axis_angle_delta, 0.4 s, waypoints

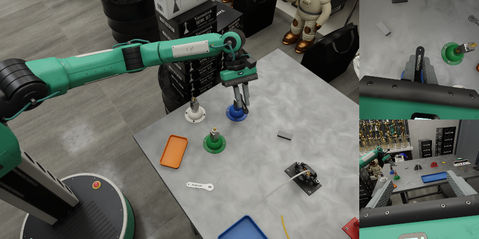R 454 -63 1222, 37 93 -7, 93 -36 10, 110. L 440 760 962, 53 -30 -79, -50 -87 -1, 15. Camera 757 260 1722, -46 33 -82, 69 72 -10

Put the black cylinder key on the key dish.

right position: 0.0 0.0 0.0; rotation: 0.88 -0.45 -0.14 0.1
left position: 0.0 0.0 1.6; rotation: -0.69 -0.73 0.02 0.2; gripper: 0.0
